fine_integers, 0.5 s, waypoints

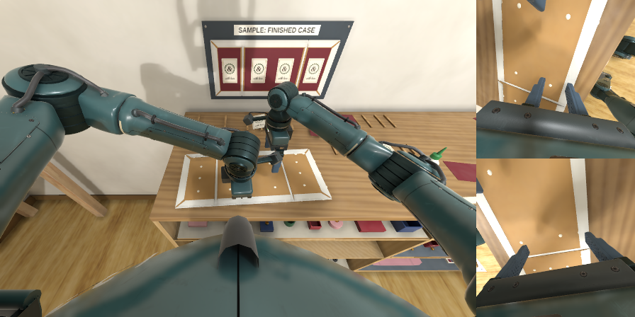R 512 -111 51, -6 1 -100, 100 7 -6, 110. L 393 -3 52, 27 2 -96, -96 -7 -27, 40. Base. Head 0 48. Camera 108 1 487, 67 0 -74, 0 -100 0
51196,-11077,5147,-21100,-22601,551,10961,39289,-272,5224,-21468,19917,-2800,4047,0,0,0,7,8373

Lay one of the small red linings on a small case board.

51192,-11116,5124,-21188,-22536,517,10961,39274,-319,5208,-21462,19919,-2789,4047,-1,-3450,-2,-11,8368
